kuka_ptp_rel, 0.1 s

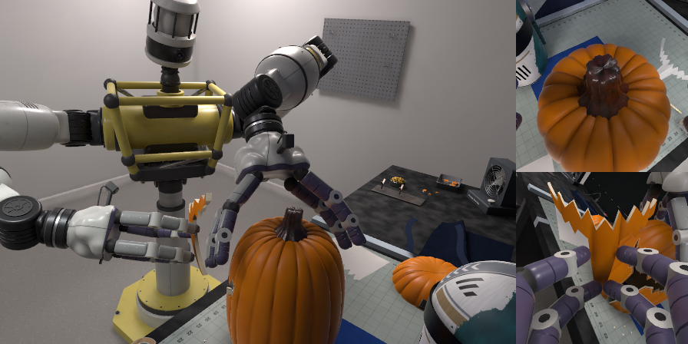R joints 112 47 -120 97 20 30 124, 813 -86 137, 25 95 -17, 76 -8 65, 36, tips 30 -28 235, 29 33 236, -29 13 235, -29 -13 235. L joints 132 10 -126 75 -84 51 -28, 1004 73 212, 71 -4 -71, -6 -100 0, 202, tips 30 134 224, 29 -132 225, -29 -137 221, -29 139 219. Torso joints 385. Camera 1496 -209 592, -86 36 -37, 37 93 6

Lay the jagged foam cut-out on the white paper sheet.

R: PTP_REL {A1 0.39, A2 -1.00, A3 0.37, A4 -0.76, A5 -2.45, A6 2.04, A7 -2.56}
R: GRIP(20.6)
L: SET_middle({middle_x 0.0, middle_y 1.5, middle_z 1.9})
L: SET_ring({ring_x 0.0, ring_y -2.2, ring_z 1.8})
